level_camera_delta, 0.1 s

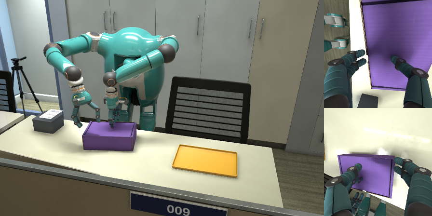R -334 611 1197, 27 94 -20, -96 27 -4, 74, tips 0 -46 146, 12 45 147, -12 45 147. L -237 664 1315, 1 100 9, -11 9 -99, 57, tips 0 38 145, 12 -37 147, -12 -35 147. Base. Camera 762, 1 41 91, 100 -2 0

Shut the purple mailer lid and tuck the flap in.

R461503519503504518501t500501500i500500500m500500500 L500509501511500498498t500498500i500501500m500500500 B500500500
